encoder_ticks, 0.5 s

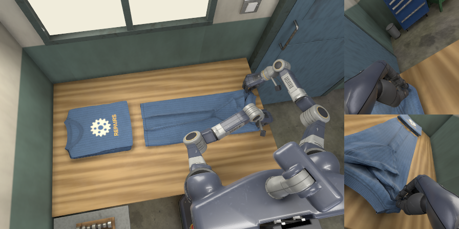R joints 33 71 -75 39 103 -80 -86, 600 -227 47, 0 0 -100, 9 100 0, 0, tips 15 42 125, 21 54 126, 2 49 125, -13 47 122, -28 49 109. L joints -16 51 -58 71 51 -65 -15, 383 -233 46, 0 0 -100, -9 100 0, 0, tips 16 -33 123, 21 -46 124, 4 -46 125, -13 -47 122, -28 -49 109. Torso joints 520. Base. Camera 2 344 1314, 38 -8 -92, -17 -98 2
2427,2857,1195,2493,3225,1141,1071,0,15,42,125,21,54,126,2,49,125,-13,47,122,-28,49,109,1865,2628,1387,2859,2631,1313,1877,0,16,-33,123,21,-46,124,4,-46,125,-13,-47,122,-28,-49,109,520,0,0,2048

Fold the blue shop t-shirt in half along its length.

2427,2875,1205,2531,3221,1131,1118,0,21,80,103,19,30,115,5,37,119,-13,47,122,-28,49,109,1894,2638,1396,2913,2642,1262,1885,0,19,-67,107,18,-28,115,5,-37,120,-12,-46,122,-28,-50,109,520,0,0,2048
